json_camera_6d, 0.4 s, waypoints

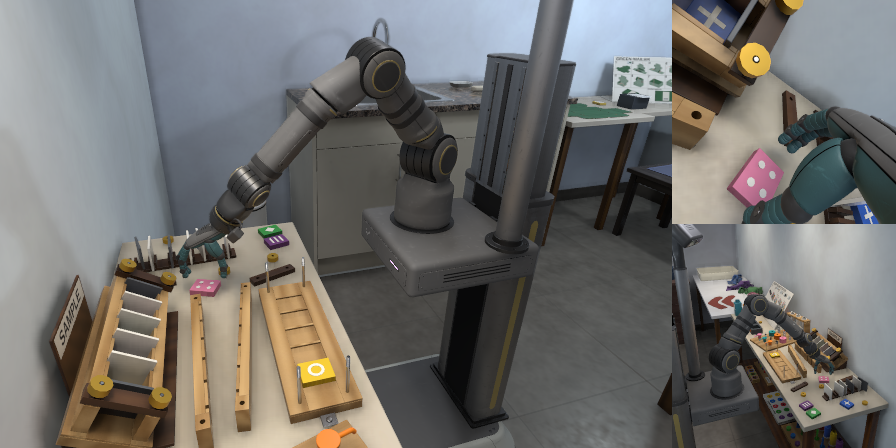R -269 99 901, 0 90 44, -100 -5 9, 65, tips 13 0 104, 20 78 105, 6 78 105. Base. Camera 540, 1 -90 -44
{"arm": {"position": [-0.269, 0.099, 0.901], "rotation": [-0.097, 0.440, -0.893, -0.995, -0.046, 0.086], "gripper": 0.065, "thumb": [0.013, 0.000, 0.104], "index": [0.020, 0.078, 0.105], "middle": [0.006, 0.078, 0.105]}, "base": [0.000, 0.000, 0.000]}

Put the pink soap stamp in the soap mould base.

{"arm": {"position": [-0.275, 0.106, 0.912], "rotation": [-0.110, 0.438, -0.892, -0.994, -0.058, 0.093], "gripper": 0.065, "thumb": [0.013, 0.000, 0.104], "index": [0.020, 0.078, 0.105], "middle": [0.006, 0.078, 0.105]}, "base": [0.000, 0.000, 0.000]}
